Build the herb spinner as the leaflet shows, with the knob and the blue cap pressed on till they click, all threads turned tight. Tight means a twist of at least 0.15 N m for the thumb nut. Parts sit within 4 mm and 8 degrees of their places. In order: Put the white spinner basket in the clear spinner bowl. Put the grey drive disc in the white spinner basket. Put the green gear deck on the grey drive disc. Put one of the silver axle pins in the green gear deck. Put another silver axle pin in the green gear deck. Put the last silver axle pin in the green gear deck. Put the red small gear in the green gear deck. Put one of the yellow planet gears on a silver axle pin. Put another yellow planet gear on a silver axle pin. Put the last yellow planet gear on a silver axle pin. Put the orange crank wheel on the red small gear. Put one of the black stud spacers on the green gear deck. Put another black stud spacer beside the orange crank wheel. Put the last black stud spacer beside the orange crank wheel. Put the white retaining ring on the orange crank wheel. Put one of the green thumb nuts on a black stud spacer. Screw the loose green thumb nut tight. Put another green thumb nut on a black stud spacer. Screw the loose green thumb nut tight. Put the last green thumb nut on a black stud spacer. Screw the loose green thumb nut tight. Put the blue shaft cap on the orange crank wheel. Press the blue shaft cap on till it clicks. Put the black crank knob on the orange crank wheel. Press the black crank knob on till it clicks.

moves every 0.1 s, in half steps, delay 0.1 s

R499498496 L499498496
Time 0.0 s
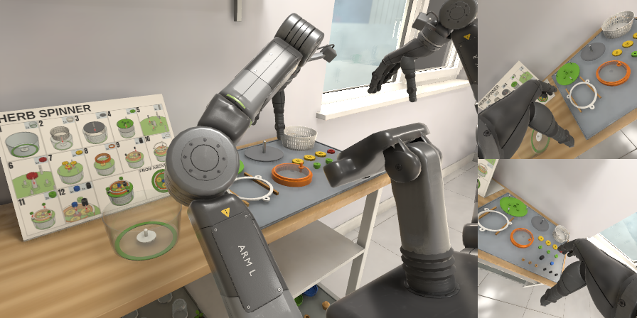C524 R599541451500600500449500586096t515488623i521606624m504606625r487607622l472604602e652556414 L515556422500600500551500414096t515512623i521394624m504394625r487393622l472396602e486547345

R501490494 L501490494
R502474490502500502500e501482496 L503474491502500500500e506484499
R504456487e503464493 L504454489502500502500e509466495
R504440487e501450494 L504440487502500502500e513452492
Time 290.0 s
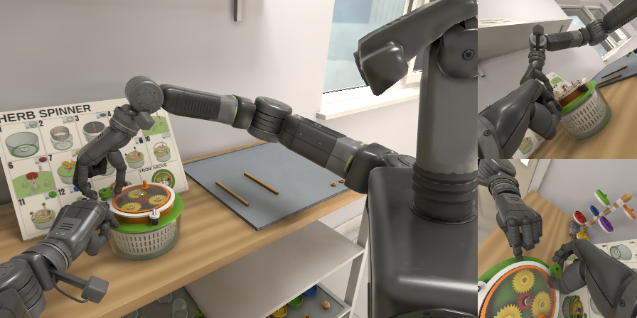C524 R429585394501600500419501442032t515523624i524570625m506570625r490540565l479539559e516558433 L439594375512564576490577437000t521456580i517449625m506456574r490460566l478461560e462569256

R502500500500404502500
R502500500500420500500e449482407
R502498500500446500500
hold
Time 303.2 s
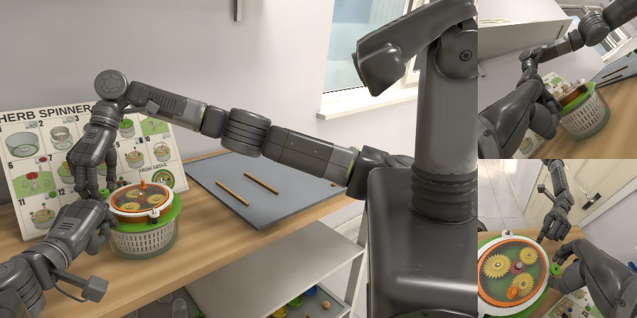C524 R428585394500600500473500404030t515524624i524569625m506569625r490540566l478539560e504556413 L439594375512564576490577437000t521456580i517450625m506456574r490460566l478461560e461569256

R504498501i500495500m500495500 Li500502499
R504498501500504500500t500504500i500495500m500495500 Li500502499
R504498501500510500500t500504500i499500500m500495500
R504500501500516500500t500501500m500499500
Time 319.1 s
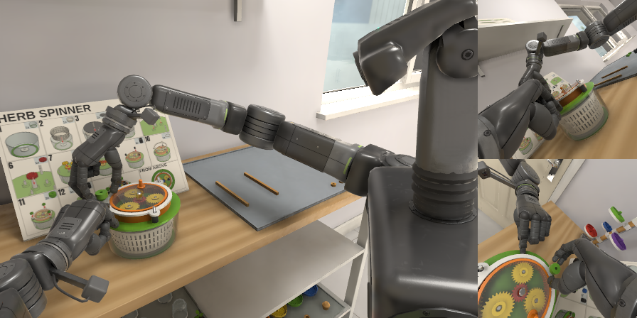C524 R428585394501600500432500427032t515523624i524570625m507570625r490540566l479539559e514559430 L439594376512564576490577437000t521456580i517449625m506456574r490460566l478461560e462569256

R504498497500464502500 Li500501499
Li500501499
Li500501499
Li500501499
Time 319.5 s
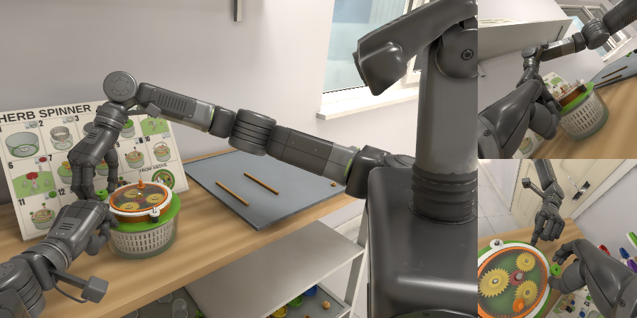C524 R428585393500600499456499410032t515523624i524570625m507570625r490540566l479539559e509559422 L439594375512564576490577437000t521456580i517449625m506456574r490460566l478461560e462569256

Li500501499
Li500501499
R502498502 Li500501499
Li500501499
Li500501499
Li500501499
R500498500t500504500i500496500m500495500 Li500501499
Rt500505500 Li500501499
R498498500500502500500i500496500m500495500 Li500501499
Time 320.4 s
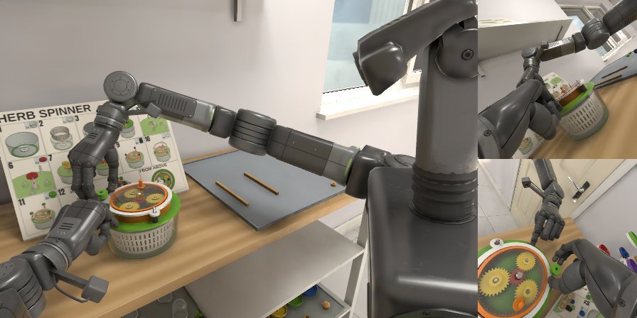C524 R427585394500600500456499410027t515525624i524568625m507568625r490540566l479539559e508559422 L439594375512564576490577437000t521456580i517449625m506456574r490460566l478461560e462569256

R498498500500504500500t500504500i500496500m500495500 Li500501499
R500498500500506500500t500504500i500496500m500495500 Li500501499
R502498500500510500500t500499500i500496500m500494500 Li500501499
R502500500500518500500i500495500m499500500
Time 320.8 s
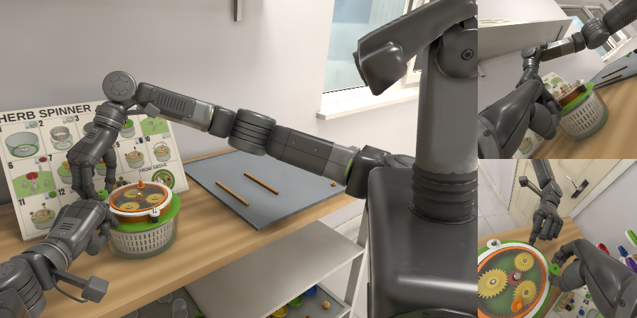C524 R427585394500600500453500412020t515528625i524563625m507563626r490540566l479539559e509559422 L439594375512564576490577437000t521456580i517449625m506456574r490460566l478461560e462569256

R502500502500534500500t501510498i499497499m499495498r500500499e520498535
R504498501500556500500t502524493i498493497m499491495r500500497l500500498
R504498501500578500500t503528490i498491496m499488494l501500497
R502498500500592500500t503522493m500490496r500500497
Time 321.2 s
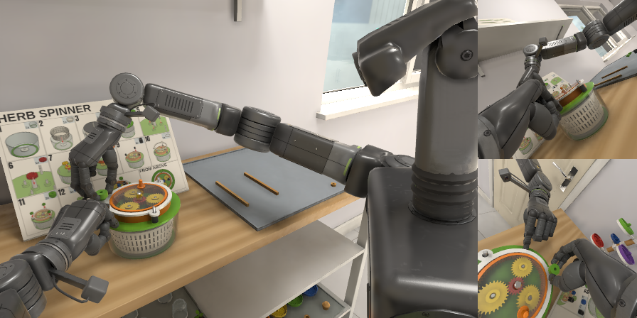C524 R427585394500600500434500424016t515530624i524562625m506561625r490540565l479539559e513559429 L439594375512564576490577437000t521456580i517449625m506456574r490460566l478461560e461569256

R502496500500600500500r500500497l501501497
R502498498498602500500t503525491i498488496m500488495r500500497e517456505 Li500501499
R502498498498604500500t504528488i497486495m499486493r500500497l500500498
R502498498500610500500t504529488r500500497l500500498
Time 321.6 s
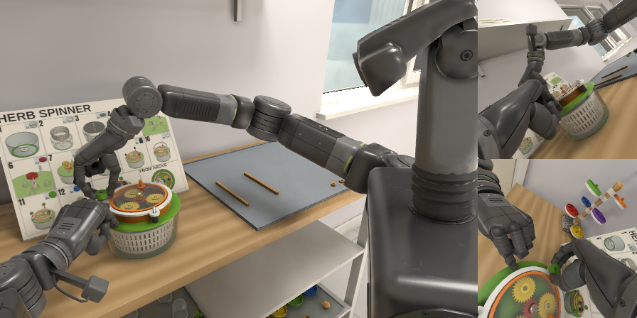C524 R427585394500600500402500480015t515531624i524562625m506561625r490540561l479540555e519553435 L439594375512564576490577437000t521456580i517449625m506456574r490460566l478461560e462569256

R500498498500610500500l500500498e470454440 Li500501499
R500496500500612500500r500501497l500501498
R500496500500614500500
R500498500500612500500
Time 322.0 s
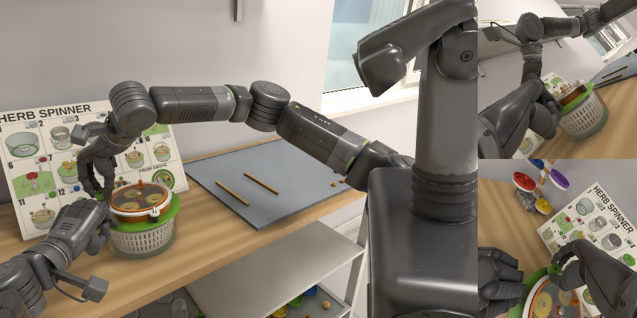C524 R427585394500600500415500553015t514531624i524562625m505560625r491540558l479540553e515544425 L439594375512564576490577437000t521456580i517449625m506456574r490460566l478461560e461569256

R500498500500610500500t505529488r499501499l500501499
R500498502500606498500e452512376
R502498502500592498500
R502496502500572500500t508530487r500502499
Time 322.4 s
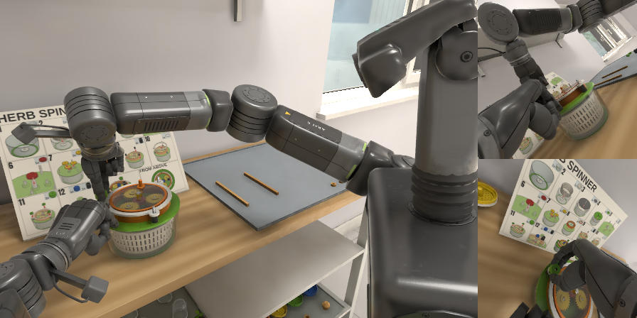C524 R427585394500600500474500596015t512531624i524561625m505560625r490542557l478541551e505544404 L439594375512564576490577437000t521456580i517449625m506456574r490460566l478461560e461569256

R504498501500552500500
R504498501500530500500 Li500502499
Li500502499
R504498501498504498500 Li500502499
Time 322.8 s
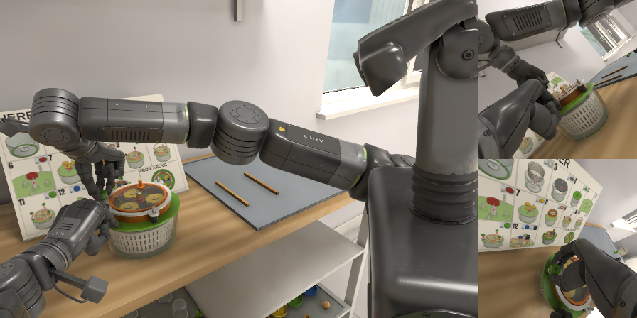C524 R427585394499600501512499599014t512531624i524561625m505561625r490543556l478541551e500549387 L439594375512564576490577437000t521456580i517449625m506456574r490460566l478461560e462569256

Li500502499
Rt510529488 Li500502499
R504498501500500500500 Li500502499
hold
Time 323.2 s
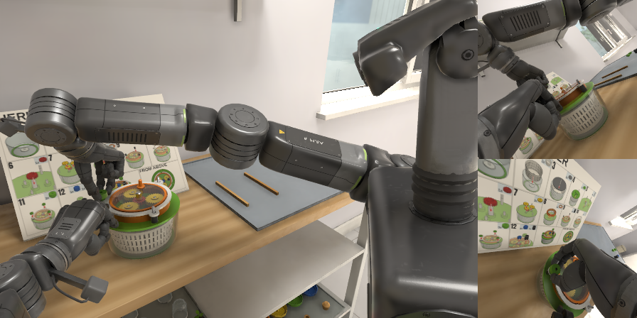C524 R427585394500600501513499599014t512531624i524561625m505561625r490543556l478541551e500549386 L439594375512564576490577437000t521456580i517449625m506456574r490460566l478461560e462569256

hold
hold
Rt511529488
Rt506515496i499493498m500492497 Li500503499
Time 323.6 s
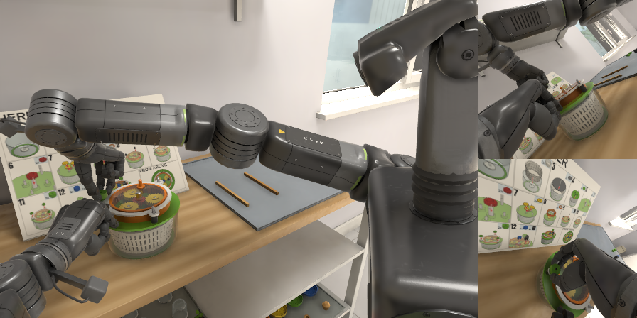C524 R427585394500600502513498599014t512531624i524561625m505561625r490543556l478541551e500549386 L439594375512564576490577437000t521456580i517449625m506456574r490460566l478461560e462569256

R504498501496498499500t499500500i500499500m500499500
R502498502496484499500t500499500i500501500m500501500
R504498501498464498500t500499500i500502500m500502500
R504498501498440500500t501499500i500502500m500502500
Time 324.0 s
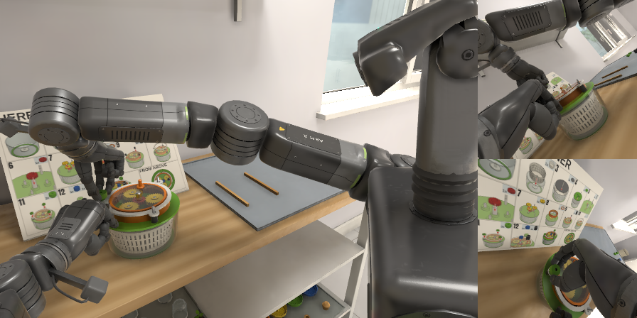C524 R426585394500600501501499600019t511528624i524562625m505563626r490543556l478541551e501547393 L439594375512564576490577437000t521456580i517449625m506456574r490460566l478461560e461569256

R504498501498416500500t501499500i500503500m500503500
R506498499498400498500t501495499i500507500m500506499r500498504l500500502e545478617
R506500499498390498500t502495499i500505500r500499503l500499503
R504498499498386498500i500504500m501504500r500498507l501498506
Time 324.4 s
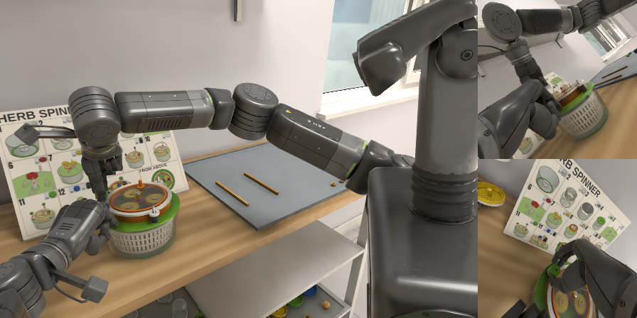C524 R427585394500600501441499581030t513524624i524568625m505568625r490542559l478541553e510543415 L439594375512564576490577437000t521456580i517449625m506456574r490460566l478461560e461569256

R504500499498382498500t501500500r500500504 Li501503498
R504498501500382500500r500500504l500500503e541530581
R502498502498386500500r500500502l500500502
R502498500498390500500r500500502
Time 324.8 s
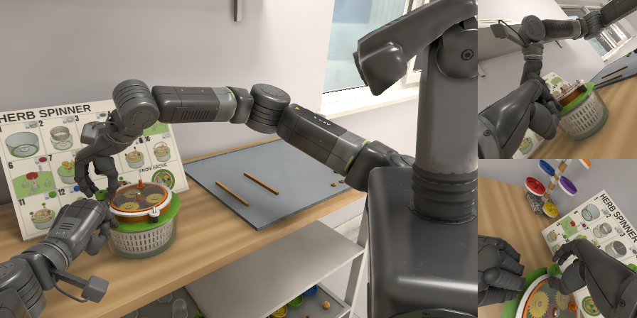C524 R427585394500600501403500523032t514523624i524570625m506570625r490541563l478540557e516547429 L439594376512564576490577437000t521456580i517450625m506456574r490460566l478461560e462569256

R500500500498394500500
R500498502498398500500r500499501l500500501 Li500502499
R500498502498398500500 L502508500i500502499
R502500500500398500500r500499501 Li500502499
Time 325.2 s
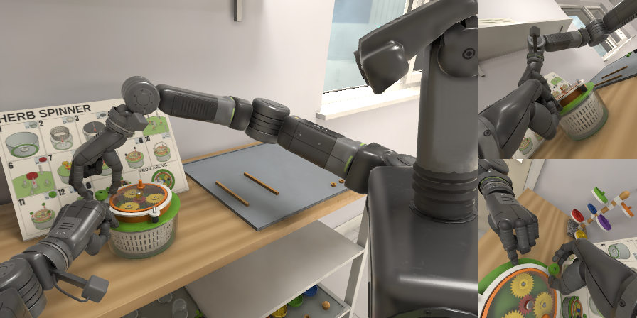C524 R427585394501600500417501445031t514523624i524570625m506570625r490541565l478539559e516558433 L439594376512564576490577437000t521456580i517450625m506456574r490460566l478461560e462569256

R502500498500404502500 Li500502499
R502500498500418502500 L502506500
R502498500500438500500
R502498500500464500500
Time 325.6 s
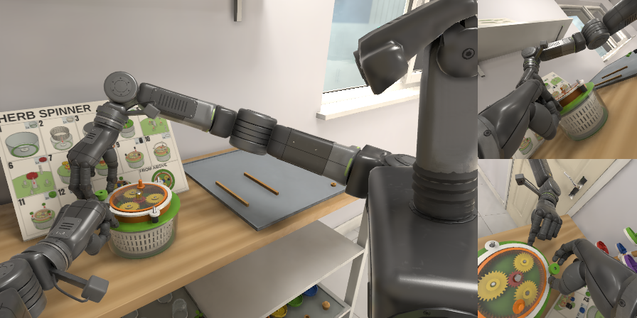C524 R427585394500600500460500408031t514524624i524570625m506570625r490540566l478539559e507558418 L439594375512564576490577437000t521456580i517450625m506456574r490460566l478461560e462569256

Li500501499
Li500501499
R505498503 Li500501499
R504498501500500500500 Li500501499
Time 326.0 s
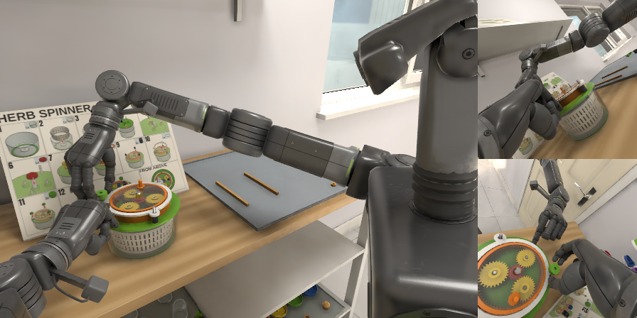C524 R427585394500600500466500406031t514524624i524570625m506570625r490540566l478539559e505557415 L439594375512564576490577437000t521456580i517450625m506456574r490460566l478461560e462569256

hold
Li500501499
Li500501499
Rt501499500 Li500500499
Rt501504500i500496500m500495500
R504498497500502500500
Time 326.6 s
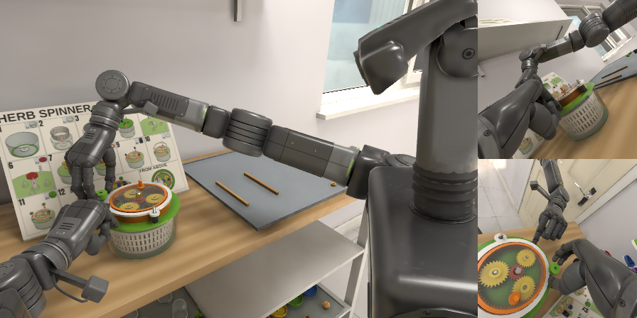C524 R427585394500600500466500406030t515524624i524569625m506569625r490540566l478539559e505557415 L439594375512564576490577437000t521456580i517450625m506456574r490460566l478461560e462569256

Ri500496500m500495500
R504500497500504500500t500503500i500496500m500495500
R504500499500508500500i500496500m500495500
R504498501500512500500t500498500i500496500m500495500
